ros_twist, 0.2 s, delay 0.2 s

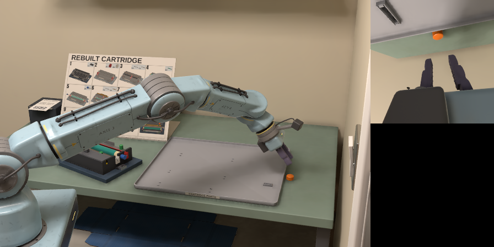R 789 291 853, 56 -18 -81, 29 96 -2, 30. Base. Camera 447 -1078 1529, 3 93 -37, 100 -4 -2

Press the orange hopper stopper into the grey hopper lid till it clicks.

twist: {linear: {x: 0.005, y: -0.001, z: -0.005}, angular: {x: 0.00, y: 0.00, z: 0.00}}
gripper: {position: 0.030}
cmd_vel: {linear: {x: 0.000, y: 0.000}, angular: {z: 0.00}}
